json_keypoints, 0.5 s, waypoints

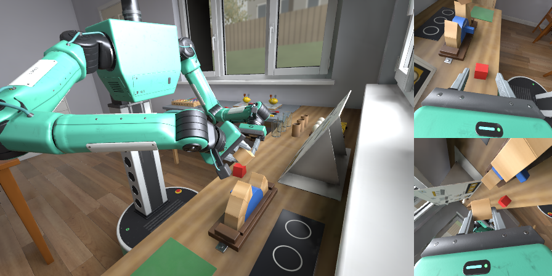R 615 -117 174, 11 81 -58, -56 -43 -71, 39. L 529 69 80, 5 -82 -57, -100 -6 0, 64. Base. Camera 867 -570 430, -59 72 -37, 79 61 -8
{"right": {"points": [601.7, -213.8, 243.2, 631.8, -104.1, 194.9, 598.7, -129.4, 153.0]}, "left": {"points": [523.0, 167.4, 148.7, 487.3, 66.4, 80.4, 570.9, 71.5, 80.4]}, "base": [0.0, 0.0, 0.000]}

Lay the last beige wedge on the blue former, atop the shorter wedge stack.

{"right": {"points": [628.9, -211.0, 228.5, 659.1, -112.7, 161.9, 614.6, -124.0, 143.5]}, "left": {"points": [523.0, 167.5, 148.6, 487.2, 66.4, 80.3, 570.8, 71.5, 80.4]}}
